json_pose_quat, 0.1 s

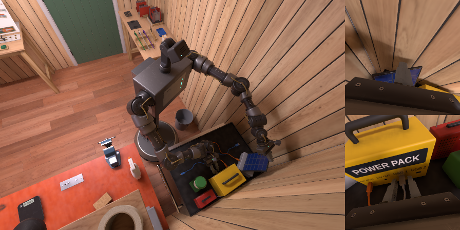R 669 -120 44, 76 -29 -58, -36 -93 0, 28. L 873 86 273, 82 -17 -54, -20 -98 0, 0. Base. Camera 470 -560 1280, -23 42 -88, 77 63 9
{"right": {"position": [0.669, -0.120, 0.044], "rotation": [0.082, 0.873, -0.162, 0.452], "gripper": 0.028}, "left": {"position": [0.873, 0.086, 0.273], "rotation": [0.050, 0.873, -0.089, 0.477], "gripper": 0.000}, "base": [0.000, 0.000, 0.000]}

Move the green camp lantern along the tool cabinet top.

{"right": {"position": [0.661, -0.119, 0.068], "rotation": [0.075, 0.875, -0.145, 0.455]}}
